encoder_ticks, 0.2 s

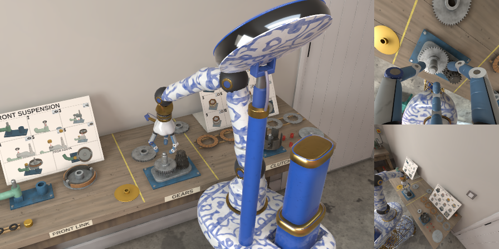R joints 0 10 13 115 -3 53 124, 446 79 143, 6 0 -100, -33 -94 -2, 52, tips 0 -34 147, 29 17 146, -30 17 147. Torso joints 479. Base. Camera -603 923 1162, 61 -56 -56, -69 -72 -2
2045,2156,2192,3354,2012,2646,3455,52,0,-34,147,29,17,146,-30,17,147,479,0,0,2048

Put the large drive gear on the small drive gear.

2085,2110,2169,3384,2023,2557,3387,51,0,-34,147,29,17,146,-30,17,147,478,0,0,2048
